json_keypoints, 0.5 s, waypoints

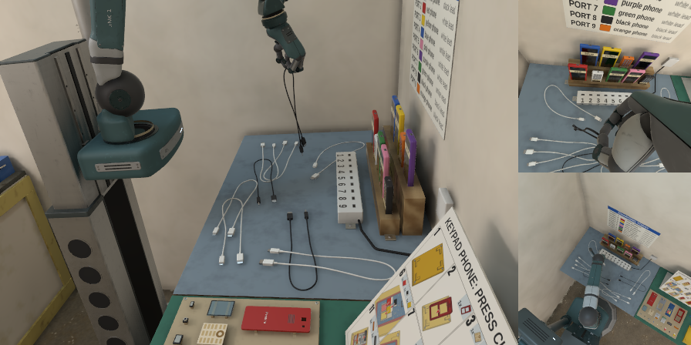R 457 195 319, -26 48 -84, 70 -50 -51, 0, tips 18 39 107, 19 51 108, 7 45 63. Base. Camera 521 -946 606, -13 88 -46, 99 9 -11
{"arm": {"points": [488.0, 137.4, 419.0, 449.9, 200.3, 323.6, 463.9, 190.3, 313.5], "thumb": [17.8, 38.6, 106.5], "index": [19.2, 50.7, 107.9], "middle": [6.8, 44.7, 62.9]}, "base": [0.0, 0.0, 0.000]}

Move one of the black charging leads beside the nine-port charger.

{"arm": {"points": [476.1, 60.8, 383.3, 449.2, 131.9, 289.9, 459.8, 118.8, 279.1], "thumb": [17.8, 42.1, 104.5], "index": [20.2, 47.7, 105.9], "middle": [6.8, 44.7, 63.9]}, "base": [0.2, 0.0, 0.000]}
